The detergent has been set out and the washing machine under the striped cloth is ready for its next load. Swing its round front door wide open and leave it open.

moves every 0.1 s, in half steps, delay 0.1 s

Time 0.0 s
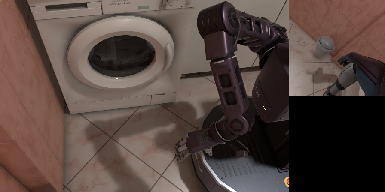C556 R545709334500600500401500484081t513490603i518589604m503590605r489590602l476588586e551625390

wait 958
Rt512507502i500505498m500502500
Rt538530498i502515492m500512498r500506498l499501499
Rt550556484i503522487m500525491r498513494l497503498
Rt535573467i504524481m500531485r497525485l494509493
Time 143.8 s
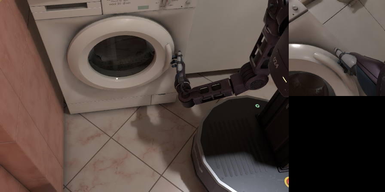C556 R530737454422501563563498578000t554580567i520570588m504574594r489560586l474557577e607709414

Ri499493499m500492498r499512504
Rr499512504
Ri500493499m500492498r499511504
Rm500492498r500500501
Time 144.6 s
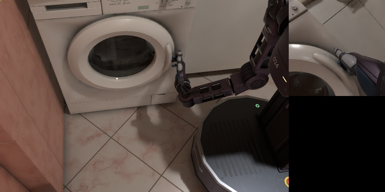C556 R531737454422501563563498578000t554580567i519568587m504571593r489568589l474557577e607709414

Rr500498499
hold
Ri500495501m500492499r500498500
hold
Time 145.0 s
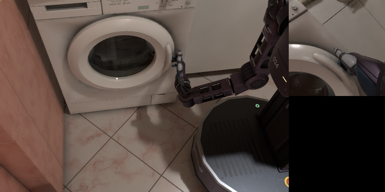C556 R531737454422501563563498578000t554580567i519567587m504571593r489567589l474557577e607709414

Rr500497500
hold
Rr500497499
hold
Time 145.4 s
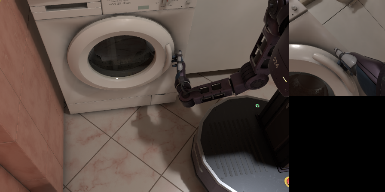C556 R531737454422501563563498578000t554580567i519567588m504571594r489566589l474557577e607709414

hold
Rm499493498
Rr501498500
hold
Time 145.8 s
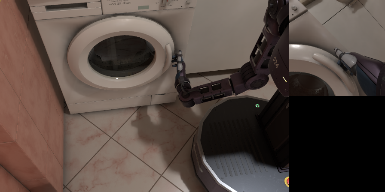C556 R531737454422501563563498578000t554580567i519567588m504571593r489566589l474557577e607709414

Ri500496501
hold
hold
Rm500493497
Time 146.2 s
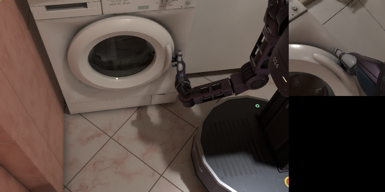C556 R531737454422501563563498578000t554580567i519567588m503571594r489566589l474557577e607709414

Ri500497500m501493497
hold
Rr500497500
hold
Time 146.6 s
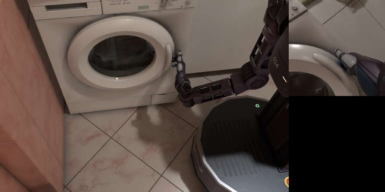C556 R531737454422501563563498578000t554580567i520567588m504571593r489566588l474557577e607709414

hold
Ri499497501
hold
hold
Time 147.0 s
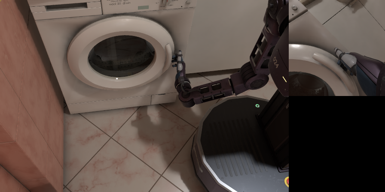C556 R531737454422501563563498578000t554580567i519567588m504571593r489566589l474557577e607709414

Rm501493498
Ri499498500
hold
hold
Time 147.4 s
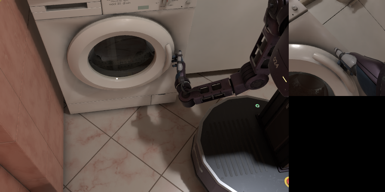C556 R531737454422501563563498578000t554580567i519567588m504571593r489566589l474557577e607709414

Ri500498500
hold
hold
hold
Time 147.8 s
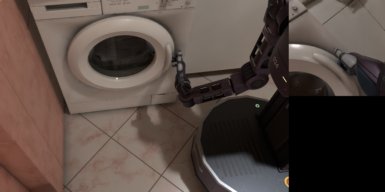C556 R531737454422501563563498578000t554580567i519567588m504571593r489566589l474557577e607709414

Rm500492499r499497501
hold
hold
hold
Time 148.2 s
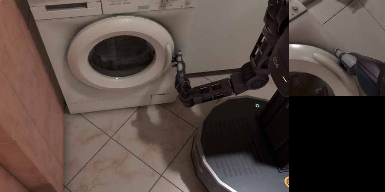C556 R531737454422501563563498578000t554580567i519567588m504571593r488566589l474557577e607709414

hold
Ri501498500
Rr501496500
Rm500492499
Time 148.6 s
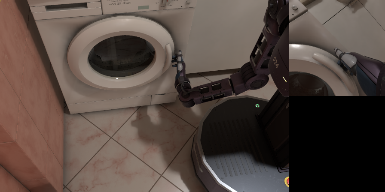C556 R531737454422501563563498578000t554580567i520567588m504571593r488566589l474557577e607709414

hold
hold
hold
hold
